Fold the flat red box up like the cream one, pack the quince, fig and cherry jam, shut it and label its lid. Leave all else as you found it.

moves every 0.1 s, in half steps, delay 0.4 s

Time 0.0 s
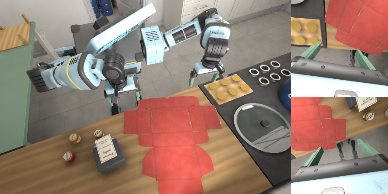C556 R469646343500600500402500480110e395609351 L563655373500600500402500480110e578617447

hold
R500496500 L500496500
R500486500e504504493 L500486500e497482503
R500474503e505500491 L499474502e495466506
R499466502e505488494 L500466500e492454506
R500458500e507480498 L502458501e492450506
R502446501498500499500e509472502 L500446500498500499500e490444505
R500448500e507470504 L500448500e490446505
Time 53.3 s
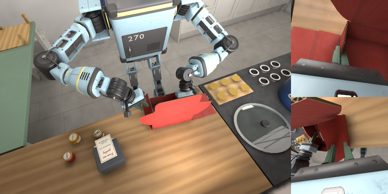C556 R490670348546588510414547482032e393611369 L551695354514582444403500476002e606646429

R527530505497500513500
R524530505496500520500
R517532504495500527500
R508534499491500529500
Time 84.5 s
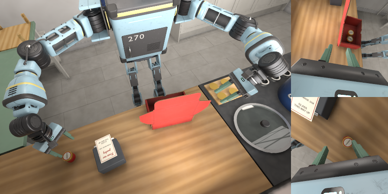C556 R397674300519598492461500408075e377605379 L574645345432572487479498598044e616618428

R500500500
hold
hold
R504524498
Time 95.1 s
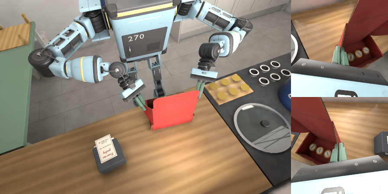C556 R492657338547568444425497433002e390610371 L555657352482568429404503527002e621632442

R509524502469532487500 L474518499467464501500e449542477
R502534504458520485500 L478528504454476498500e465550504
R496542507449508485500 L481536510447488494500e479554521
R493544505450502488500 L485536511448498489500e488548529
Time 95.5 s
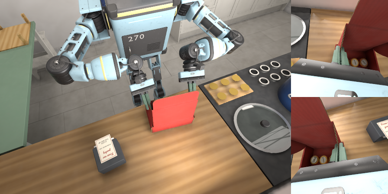C556 R496658338523564427405499470002e408615364 L550657351513564424401501485002e608641428

R493540505455500490500 L486534509454502489500e491540526
R495532503467498492500 L489526506465502491500e490528518
R499520502481500497500 L492514503480502496500
R500510500494500500500
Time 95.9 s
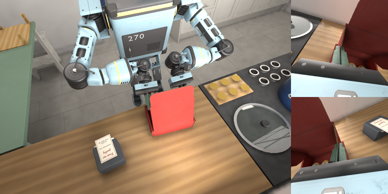C556 R497663340515537408401505486002e418625365 L546663352531537413407495464002e599651427

hold
hold
L496498499499504502540
L496498499499504502540
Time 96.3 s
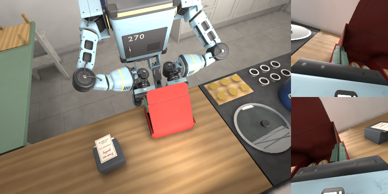C556 R495669341517511402402508484002e421634366 L544669354534511407406493465002e597658431

L496498499500502500540
L501500498500500500540
L501500498500500500533
hold
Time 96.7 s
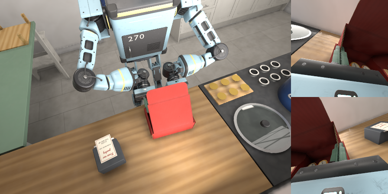C556 R495669341517510402402508484002e421634366 L544669354534511406406493465002e597658431

hold
hold
L500500503
L494498522
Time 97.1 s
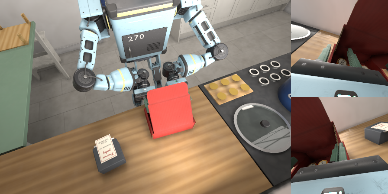C556 R495669341518510402402507483002e421634366 L543669354533511406406492466059e597658431

L490494542503500500500
L507490556516500500500e517496514
L528486559531498501500e533484520
L552478540547500498500e545478531
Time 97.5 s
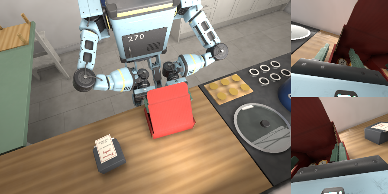C556 R495669341517510402402507483002e421634366 L543669354533511406406493466064e597658431

L570472521556506496500e551474536
L558458500553526485500e560448526
L533440481542550473500
L518430468534564466500
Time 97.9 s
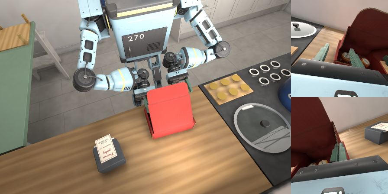C556 R495669341517510402402507483002e421634366 L546666366533527409406498465064e601657435

L515432465534570466500
L507434464534570466500
L493434459536572468500
L467444456536572473500
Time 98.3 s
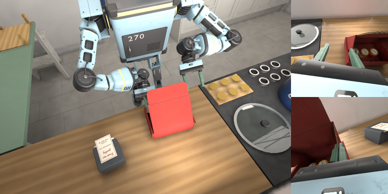C556 R495669341517510402402507483002e421634367 L557655365517555418402521493064e614645440

L427466453536568486500
L394486451536562495500
L380498452537556497500
L382502456534552498500
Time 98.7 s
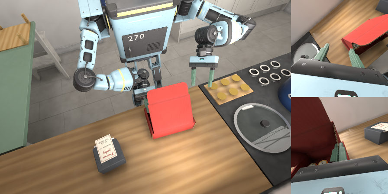C556 R495669341517510402402507483002e421634367 L557640356492574433422537550064e621624438

L393512471528544498500
L414526492521534500500
L445542518511518499500
L471556530e502526504
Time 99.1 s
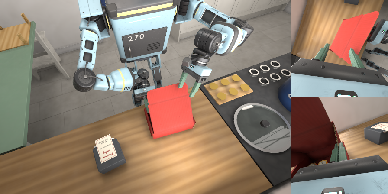C556 R495669341517510402402507483002e421634367 L534637346470589466456519588064e605617416

L489568522
L498574506
L502562491499498502500
L503544487
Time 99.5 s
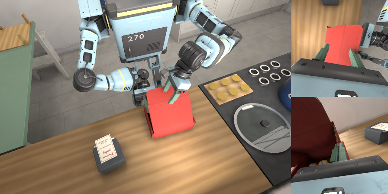C556 R495670341517510402402507483002e421634367 L517643346466593485475507597064e589617404

L502524491
L500506500
L498484514
L499470520
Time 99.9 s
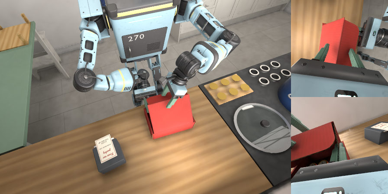C556 R495670341517509402402508483002e421634367 L517655347465592485475506597064e590623406

L499480513
hold
hold
R501502498502500501522
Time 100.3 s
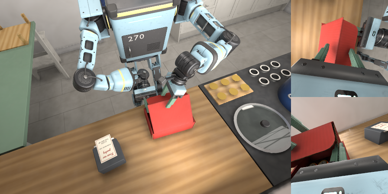C556 R495670341517510402402507483002e421634367 L516654348465592485475507597064e590624406

hold
hold
R500500500
hold
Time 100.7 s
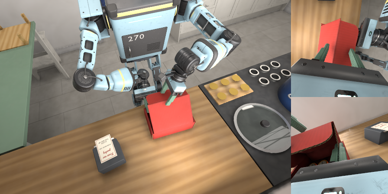C556 R495670341517510402402507483003e421634366 L516652349465592484475507597064e591623406

R498498517
R493496539
R474492549510502504500e475518510
R451486545525502511500e447504509 L500500500
R429484515544498520500e412464503
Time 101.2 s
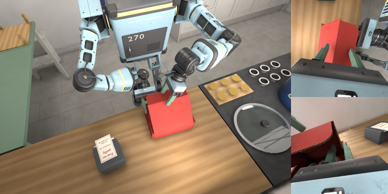C556 R495670341517511402402507483024e421634366 L516652349465592484475507596064e591623406

R419486483557494526500e382434508
R443488461557476526500e369440529
R480492453552456519500e383460544
R502498452546450514500e415470537
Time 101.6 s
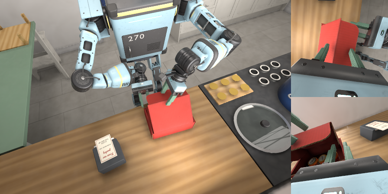C556 R489668350516520403401505485024e415636368 L516652349465592484475507596064e591622406

R509498453539450510500
R511498457535452509500
R511500460535452509500
R517500456533452508500
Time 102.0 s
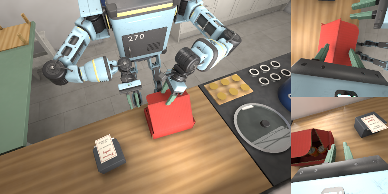C556 R478665343524560424406496467024e389624373 L516652349465592484475507596064e591622406

R522502456530450508500
R527504454525446508500
R542506452515442505500
R555512449506438502500
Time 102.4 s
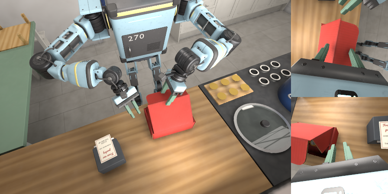C556 R480665334541580456424503435024e383615375 L516652349465592484475507597064e591622406

R565518450497436497500
R569520451488438492500
R564520457485448493500
R554520468487458494500
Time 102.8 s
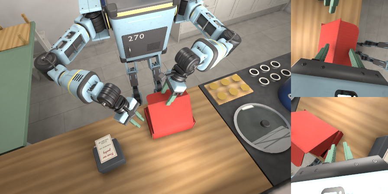C556 R487665323548587489455513412024e395614369 L516652349465592484475507597064e591622406

R546520474488466495500
R542522476488470495500
R544532486490474496500 L499506502497500500500
R550564509494484498500 L491520508491500498500
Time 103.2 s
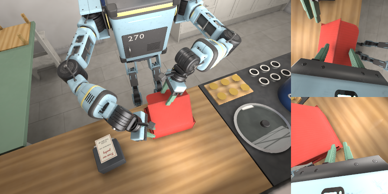C556 R501669313552585507499509400024e419619363 L516652349465592484475507597064e591622406

R550578528497492500500 L484536512484498497500
R530556526 L484542510480498496500
R511524518e487510499 L487542502480498496500
R502508507 L494540492484500497500
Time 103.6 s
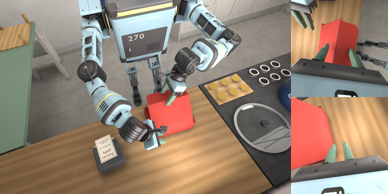C556 R511674309553584514523502403024e439622364 L516652350465592484475508596064e591623406

L502538483494500498500
L507532474511500502500
R499502502 L505530476517500504500
L503524487
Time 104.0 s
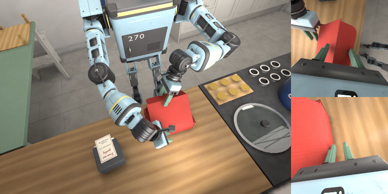C556 R519686314552584514526500404023e444627366 L513660351469591471474521594064e593627409

L501522498497498500500
R499502502500500500500 L499520504494498498500e508504507
L499520507498500499500
L499520510504500501500
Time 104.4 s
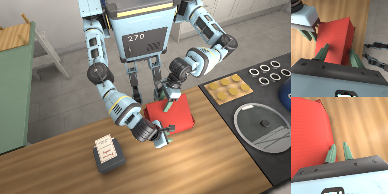C556 R519686314552584514526500403023e443627366 L514667348468591476474516595064e590630408

L498520511507500501500
hold
hold
hold
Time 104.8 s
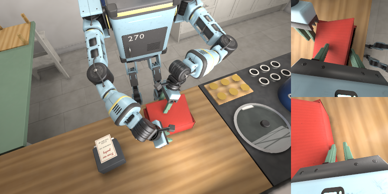C556 R519686314552584514526500403023e443627366 L514670348468591473474519595065e591631409

R497496497 L500504503504500501531
R485474490 L497508513504496501500
R468448485 L493514523503494500500
R444432488492500503500 L491522519
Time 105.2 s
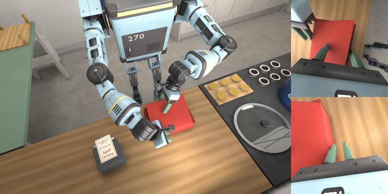C556 R519687314552584514526500404023e443627366 L513672349468591474474518595065e591632409

R422432496486498507500 L495532512
R414446507481496510500e385460495 L496534507
R415464519475496513500 L498530506
R411470526473496513500 L497524503
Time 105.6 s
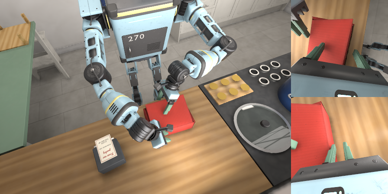C556 R515681312552584514526500403024e439625365 L513674352468591474472517594096e592633410

R399470528468496515500 L497516503
R389474528464494514500 L499498502
R384482527461492511500e379476554 L500474503
R383492522461490508500e383484565 L511454496503500503500
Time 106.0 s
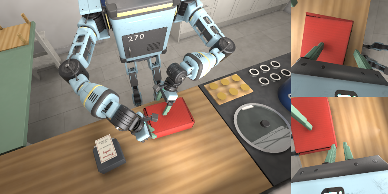C556 R497669314546589502528487405024e415617363 L512680353469591474471517594096e592637411

R383502515461490503500e386498579 L537452479503500508500
R383514510460490500500 L560466462507500514500
R384520505459488499500 L573474449507502517500
R391524503463488497500 L578486446507502517500
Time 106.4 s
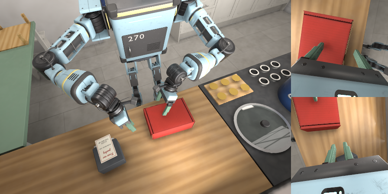C556 R473664319537590478534465413024e388611372 L512679354469592475471516594096e592636411

R410520504470490498500 L580490445507502517500
R438514502477494499500 L574490448508500515500
R470508501 L562492456507500514500
L543494469503500508500
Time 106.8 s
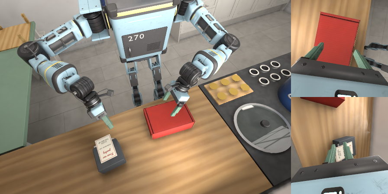C556 R448665321539580455541441431024e364612391 L523671347460589478471510595096e597633414

L520498486502500504500
R501500498500500500500
hold
hold
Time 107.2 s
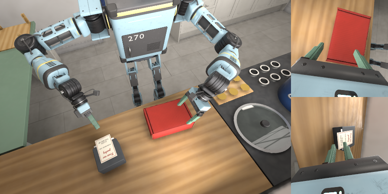C556 R433668322543571444543429444024e355612404 L539668336449585484471501596096e599632414

R502518491494500495500
R504536483486500488500
R505546476481500486500
R509544471481500486500
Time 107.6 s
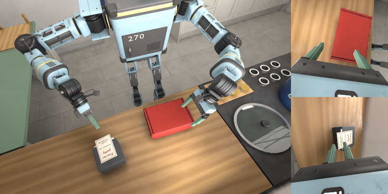C556 R433668322543571444543429444024e355612404 L542668334447584484471500596096e598632414

R513534469488500490500
R515522471494500495500
R512514474495500496500
R509510481
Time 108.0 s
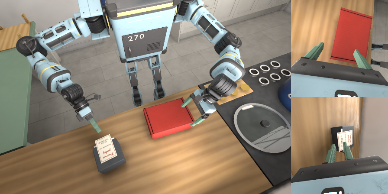C556 R434675318548562438538422451024e356615403 L542668334448584484471500596096e598632414

R506504490
R501500496
hold
hold
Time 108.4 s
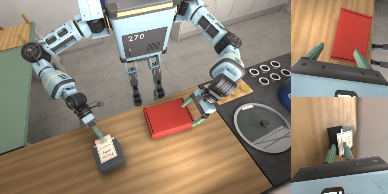C556 R437681312551555434533417456024e359621399 L542668334448584484471500596096e598632414

R500500500499500502476 L500500500500500500460
L500500500500500500460
L500500500500500500460
L500502500500500500460
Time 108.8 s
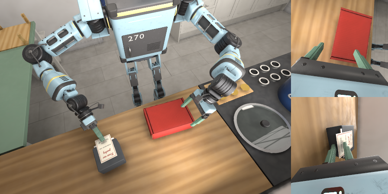C556 R438681311551555434533416456024e360621398 L542668334448584484471500596096e598632414

L500504497500500500460
L501500496500500500460
L500498497500500500463
R500522503505498507500
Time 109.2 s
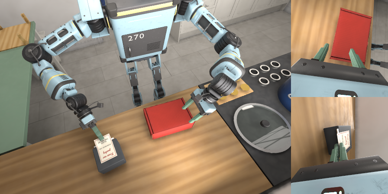C556 R438678310552552432531415458004e360621398 L542668335448584484471500596059e598631414

hold
hold
R500522503
R499516504
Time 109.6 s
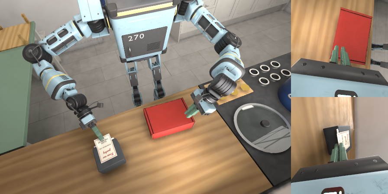C556 R438678310552551432530414458003e360622399 L542668335448584484471500596001e598632414

R498508509
R495498515
R493482520
R490458523506498508500
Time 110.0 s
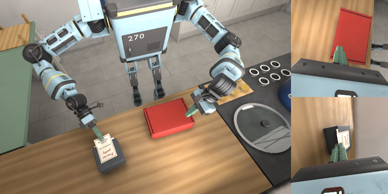C556 R438678310552551432530414458003e360622399 L542668335448584484471500596000e598632414

R494436522505500507500
R515436532505502504500
R541448544502506501500
R569466555497512500500e509502484
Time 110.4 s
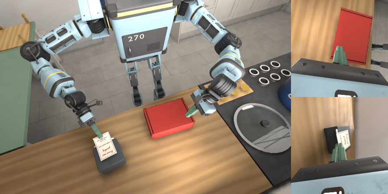C556 R437675313551554433532416456000e358619400 L542668334448584484471500596000e598632414

R591482560493516496500e524518463
R604488561490514494500e542536446
R608492559488512492500e559548435
R611498552488510492500
